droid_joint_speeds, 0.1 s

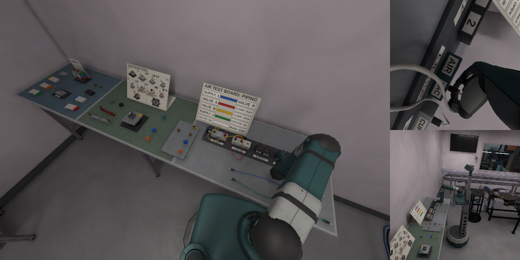R joints 25 81 98 -73 -77, 588 -280 914, 41 -84 -35, 90 44 0, 0, tips 15 36 106, 18 57 109, 7 45 62. Torso joints 859. Base. Head 18 55. Camera 7 196 1800, 55 18 -82, 31 -95 0

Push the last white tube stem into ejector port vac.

[0.00, 0.03, -0.03, 0.00, 0.00, 1.00, 0.001, 0.020, -0.020, 0.000, -0.019, -0.019, 0.000, 0.000, 0.000, -0.001, 0.000, 0.000, 0.00, 0.00, 0.00]
